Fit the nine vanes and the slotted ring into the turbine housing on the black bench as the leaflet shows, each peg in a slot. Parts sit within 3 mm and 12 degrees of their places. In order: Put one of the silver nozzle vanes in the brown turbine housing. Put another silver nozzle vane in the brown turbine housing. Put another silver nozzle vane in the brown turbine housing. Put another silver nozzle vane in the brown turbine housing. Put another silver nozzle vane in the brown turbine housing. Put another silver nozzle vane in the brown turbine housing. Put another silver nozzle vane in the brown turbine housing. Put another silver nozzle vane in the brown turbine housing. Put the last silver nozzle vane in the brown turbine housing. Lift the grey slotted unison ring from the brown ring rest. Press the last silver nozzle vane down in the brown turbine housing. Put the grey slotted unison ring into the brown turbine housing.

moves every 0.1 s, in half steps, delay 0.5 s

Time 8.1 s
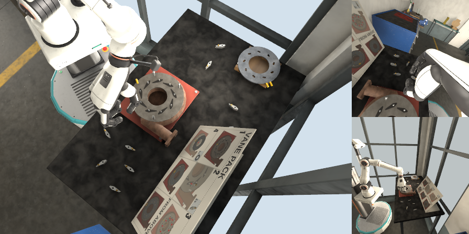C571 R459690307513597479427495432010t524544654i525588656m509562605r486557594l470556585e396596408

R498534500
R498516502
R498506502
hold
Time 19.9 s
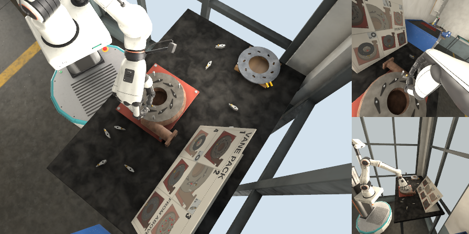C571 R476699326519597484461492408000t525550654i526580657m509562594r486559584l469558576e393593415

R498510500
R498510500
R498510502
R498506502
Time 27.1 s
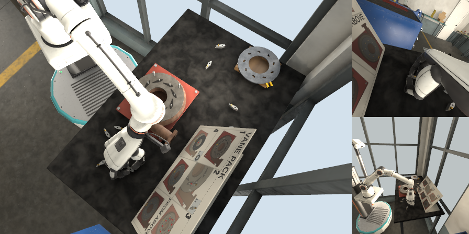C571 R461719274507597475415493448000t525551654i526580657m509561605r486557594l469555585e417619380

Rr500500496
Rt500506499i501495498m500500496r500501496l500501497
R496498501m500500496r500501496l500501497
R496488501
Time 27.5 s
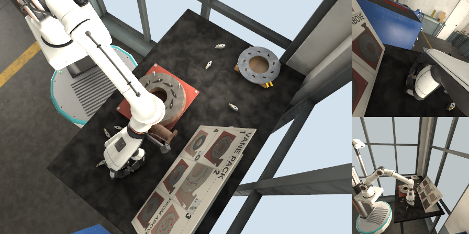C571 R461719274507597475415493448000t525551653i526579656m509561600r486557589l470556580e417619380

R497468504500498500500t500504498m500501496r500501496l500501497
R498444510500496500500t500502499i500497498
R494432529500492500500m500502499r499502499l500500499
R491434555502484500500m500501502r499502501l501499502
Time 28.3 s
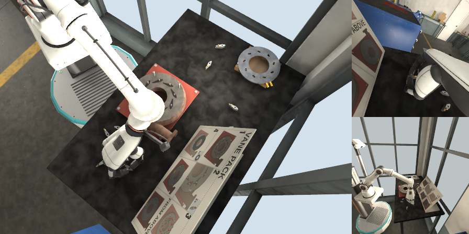C571 R460709277507597476417492445000t524551654i526579657m509562591r486559581l469559573e413614384

R501478600502470500500t500505498m500501497r500501497
R505482601502470500500t501506498i501494497l500501498
R511488598504468501500m500501498r500501498
R519490598504468501500m500500499
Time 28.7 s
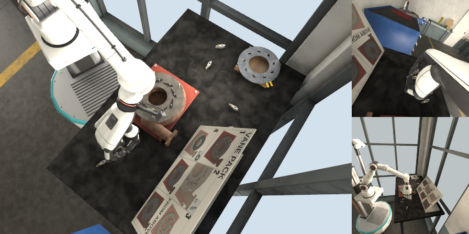C571 R459699293510597478427492432000t525551654i526579657m509563593r486559583l470558575e402600400

R528492595502468500500
R535494592502468498500
R544496588502468498500
R551498581502468498500
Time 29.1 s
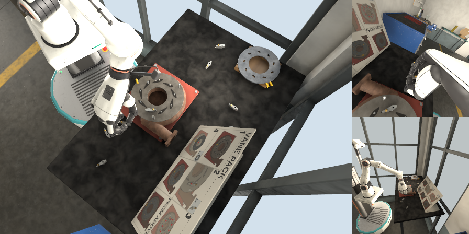C571 R460695315514597481445492417000t525551654i526579657m509564590r486560580l469559573e389592415

R559500575502470498500
R562504567503472496500
R557508554503476496500
R545512540500482498500
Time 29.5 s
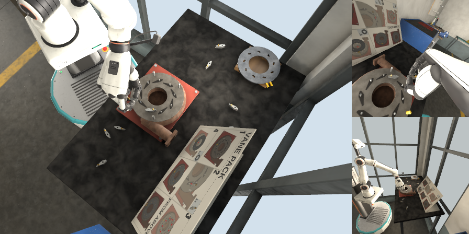C571 R467694336518597485467492406000t525551654i526579657m509564589r486561580l469559573e379590424

R532512525500488498500
R516510509t500505498
R504506503t500506498
R500502500t500505498
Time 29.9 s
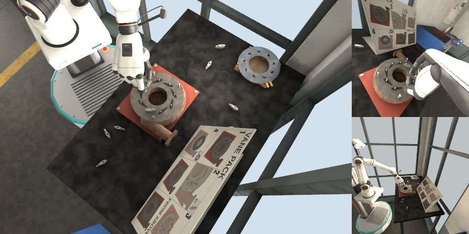C571 R480695352522597489488492401000t525551654i526579657m509564589r486561580l469559573e379590425

Rt500503499i500496499
Ri500497499m500499502r500500502l501499502
Rm500499504r500499503
Rm500499504r500499503l501499503
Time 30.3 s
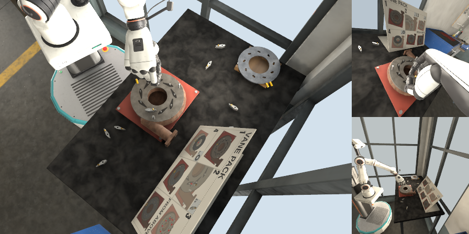C571 R486697357523597490495491401000t525551654i526579657m509564589r486561580l469559573e381590424

Rr500499502
R498498498
hold
hold
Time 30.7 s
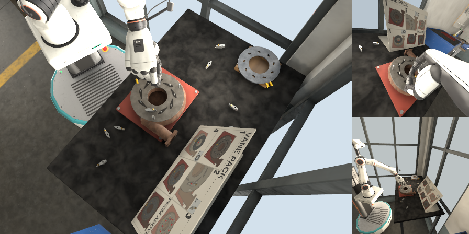C571 R486698357523597491495492400000t524551654i526579657m509563590r486560581l469559574e381590424

hold
Rm500500502r500500501l500500501
hold
hold
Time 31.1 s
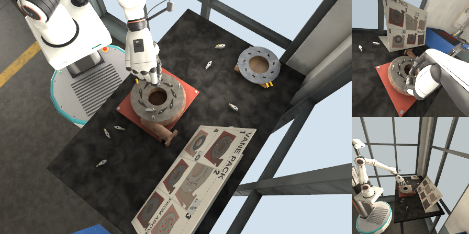C571 R486698357523597491495492400000t524551654i526579657m509563593r486559584l470558576e382590424

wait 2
R498506502500494500500
R498514502500488502500
R496518499500490502500i501496498
R496520499500494502500m500500499r499500499l501500499
R496518499m500500498r499500498
R498514500m500500499r500500499
R498510500
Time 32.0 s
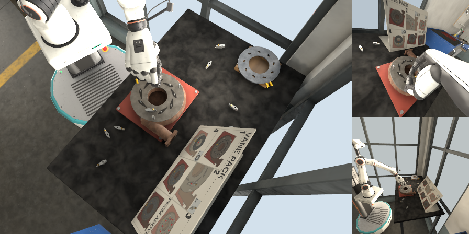C571 R486699357523597492499492400000t524551654i526579657m509562595r486559585l469558577e381590424

R498510502m500500501l501500501
R498510502r500500501
R498510500
R498506500
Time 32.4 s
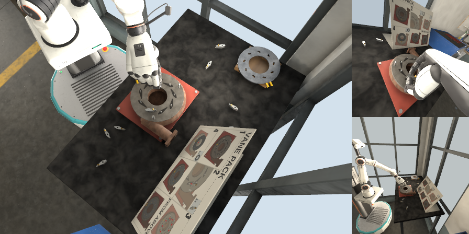C571 R486703357522597492502491400000t524551654i526579657m509562594r485559584l469558576e383591424

R496504499
hold
hold
hold
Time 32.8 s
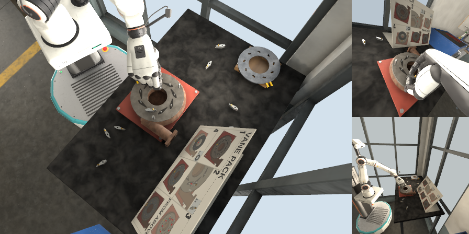C571 R486706357522597492502491400000t524551654i526579657m509562594r486559584l470558576e385591423

Rt500501500i500498499
Rt499500500i500499500
Rt500499500i500501500
Rt500498500i500502500
Rt500497500i500503500
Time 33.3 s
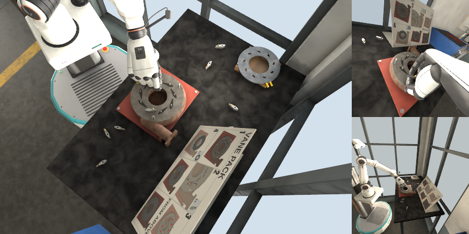C571 R486707357522597492502491400000t525550654i526580658m509562594r486559585l470558577e385591423

Rt500496500i500503500
Rt500493500i499506499m500500503r500500503l500499502
Rt499493501m500499507r500500504
Rm500500508r499501505l500499502
Rt499496502m500500507r500500503l500500502
Rm500500503r500500503l500500502
Ri500499500m499500503l500500502
Rr500499502l501500502
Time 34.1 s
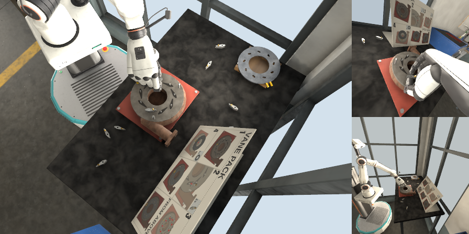C571 R486707357522597492502491400008t525545654i525587657m509562598r486559587l469557578e385591423

Rt500498501l501500502
Rr500499502l501500502
R498494502t500497501i500501500r500499502l500500502
R500484502l500499502
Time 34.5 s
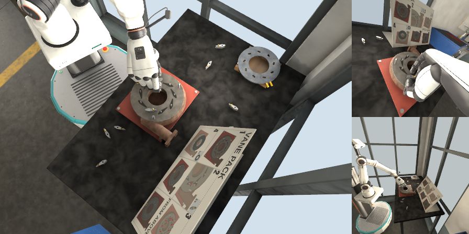C571 R486706357522597492502491400010t524543654i525588657m509562604r486559591l469556581e385591423

R502466498500498500500t500500501
R503448495t500503500l501499501
R522446484497494505500t500504499
R556462466491486513500t500503499
R579484450488480518500
R586494446490478518500
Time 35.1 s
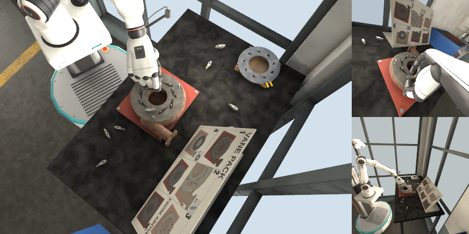C571 R486703357522597492503491400013t524541655i525589657m508562605r486558594l469556584e383591424

R586498446490478518500
R584500447489478516500
R586502448489478516500
R584504445491478516500
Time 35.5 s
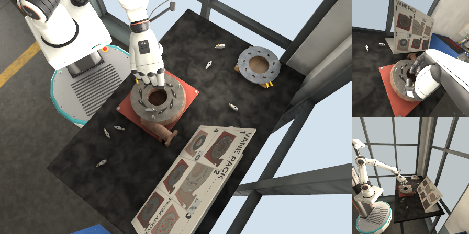C571 R494695352516598490510488401010t524544655i525589657m508562605r486557594l470555585e390592421

R584508445491478516500
R586510446490478518500
R583514449493478517500
R581520449493478517500
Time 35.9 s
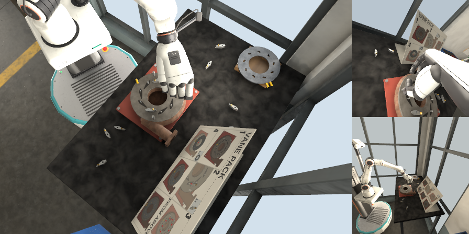C571 R515695339501599484531485406010t524545655i525589657m508562605r486557594l470555585e409600413

R575526452493480515500
R568532456493484513500
R554536464496486509500
R537540477497490505500
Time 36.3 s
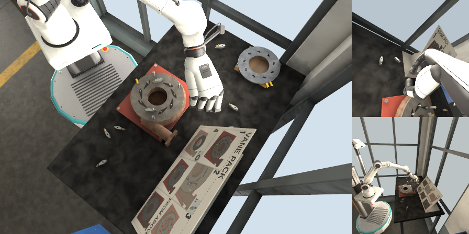C571 R531697328489597480546487412010t524545655i525589657m508562605r486557594l470555585e427614405

R519536485495494503500
R509524494
R502510498498498498500
hold
